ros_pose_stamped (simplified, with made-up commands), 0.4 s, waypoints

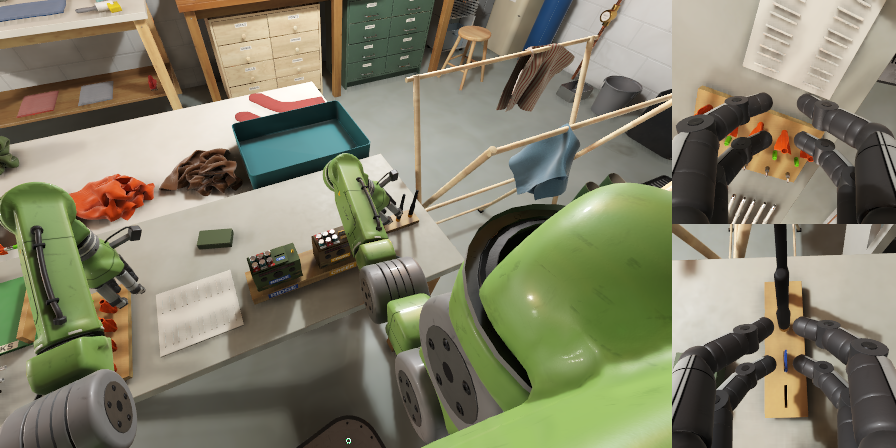R 512 -499 928, -11 -61 -79, -98 18 0, 14, tips 18 -15 147, 18 15 146, -18 15 147, -18 -15 147. L 587 162 1019, 0 0 -100, -98 -18 0, 19, tips 18 18 146, 18 -17 146, -18 -18 147, -18 17 147. Base. Camera 99 -43 1619, 52 -34 -79, -54 -84 0
right_pose: {position: {x: 0.5122, y: -0.4988, z: 0.9275}, orientation: {x: 0.607, y: -0.725, z: 0.209, w: 0.249}}
right_gripper: {position: 0.0145}
right_thumb: {thumb_x: 0.0185, thumb_y: -0.0152, thumb_z: 0.1469}
right_index: {index_x: 0.0184, index_y: 0.0152, index_z: 0.1465}
right_middle: {middle_x: -0.0184, middle_y: 0.0153, middle_z: 0.1469}
right_ring: {ring_x: -0.0184, ring_y: -0.0151, ring_z: 0.1467}
left_pose: {position: {x: 0.5871, y: 0.1619, z: 1.0191}, orientation: {x: -0.769, y: 0.640, z: -0.002, w: 0.000}}
left_gripper: {position: 0.0189}
left_thumb: {thumb_x: 0.0184, thumb_y: 0.0176, thumb_z: 0.1465}
left_index: {index_x: 0.0184, index_y: -0.0173, index_z: 0.1465}
left_middle: {middle_x: -0.0184, middle_y: -0.0178, middle_z: 0.1467}
left_ring: {ring_x: -0.0184, ring_y: 0.0172, ring_z: 0.1467}
base: {forward: 0.0000, left: 0.0000, turn_left: 0.000}

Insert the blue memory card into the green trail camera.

right_pose: {position: {x: 0.5115, y: -0.4960, z: 0.8974}, orientation: {x: 0.607, y: -0.725, z: 0.208, w: 0.250}}
right_thumb: {thumb_x: 0.0185, thumb_y: -0.0143, thumb_z: 0.1460}
right_index: {index_x: 0.0184, index_y: 0.0145, index_z: 0.1468}
right_middle: {middle_x: -0.0184, middle_y: 0.0154, middle_z: 0.1465}
right_ring: {ring_x: -0.0184, ring_y: -0.0151, ring_z: 0.1471}
left_pose: {position: {x: 0.5866, y: 0.1623, z: 1.0192}, orientation: {x: -0.769, y: 0.639, z: -0.002, w: -0.001}}
left_gripper: {position: 0.0194}
left_thumb: {thumb_x: 0.0184, thumb_y: 0.0177, thumb_z: 0.1465}
left_index: {index_x: 0.0184, index_y: -0.0168, index_z: 0.1466}
left_middle: {middle_x: -0.0184, middle_y: -0.0174, middle_z: 0.1467}
left_ring: {ring_x: -0.0184, ring_y: 0.0175, ring_z: 0.1468}
base: {forward: 0.0000, left: 0.0001, turn_left: 0.000}
